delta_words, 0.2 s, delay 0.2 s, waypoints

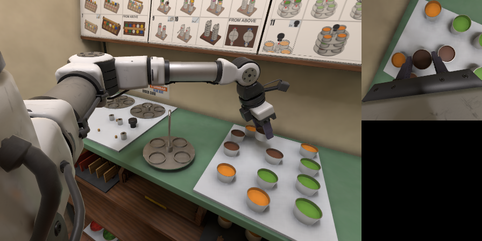R 287 285 484, 52 85 10, 18 0 -98, 49. Camera 364, 2 48 88, 100 -5 0

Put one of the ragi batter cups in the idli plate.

R left 100 up 20 cw 20 close 8
